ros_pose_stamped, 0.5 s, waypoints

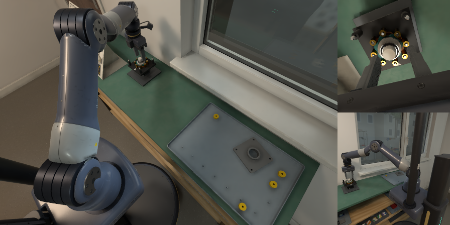R 564 388 136, 0 0 -100, -4 -100 0, 48. Base. Camera 207 -234 691, 32 40 -86, 70 -71 -7
pose: {position: {x: 0.5642, y: 0.3882, z: 0.1361}, orientation: {x: 1.000, y: -0.020, z: -0.001, w: 0.002}}
gripper: {position: 0.0484}
base: {forward: 0.0000, left: 0.0000, turn_left: 0.000}

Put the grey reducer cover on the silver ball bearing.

pose: {position: {x: 0.5619, y: 0.2366, z: 0.1474}, orientation: {x: 1.000, y: -0.020, z: -0.001, w: 0.002}}
gripper: {position: 0.0614}
